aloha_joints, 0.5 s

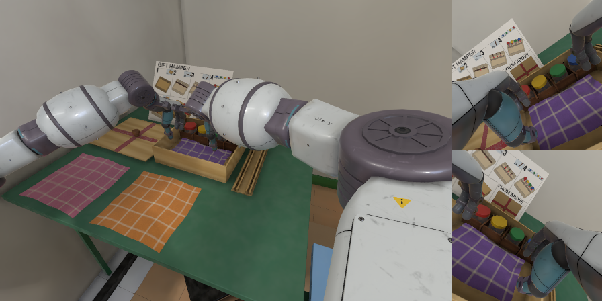R joints 133 18 -107 77 -118 64 -105, 950 25 913, 6 -2 -100, 99 -9 7, 48, tips 21 24 153, 30 92 155, 6 92 154. L joints 104 37 -59 80 50 -70 32, 967 211 915, 6 -1 -100, -99 9 -6, 48, tips 21 -24 153, 30 -92 154, 5 -92 154. Torso joints 338. Base. Camera 312 -190 1376, 77 22 -60, 29 -96 1
[1.810, 0.638, -1.026, 1.395, 0.865, -1.226, 0.559, 0.40, 0.021, -0.024, 0.153, 0.030, -0.092, 0.154, 0.005, -0.092, 0.154, 2.314, 0.311, -1.862, 1.341, -2.065, 1.110, -1.830, 0.40, 0.021, 0.024, 0.153, 0.030, 0.092, 0.155, 0.006, 0.092, 0.154, 0.338, 0.000, 0.000, 0.000]

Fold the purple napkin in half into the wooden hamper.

[1.754, 0.640, -1.046, 1.386, 0.831, -1.159, 0.575, 0.42, 0.022, -0.023, 0.153, 0.030, -0.092, 0.154, 0.006, -0.093, 0.154, 2.258, 0.302, -1.885, 1.330, -2.123, 1.073, -1.787, 0.42, 0.021, 0.023, 0.153, 0.030, 0.093, 0.155, 0.006, 0.093, 0.154, 0.339, 0.000, 0.000, 0.000]
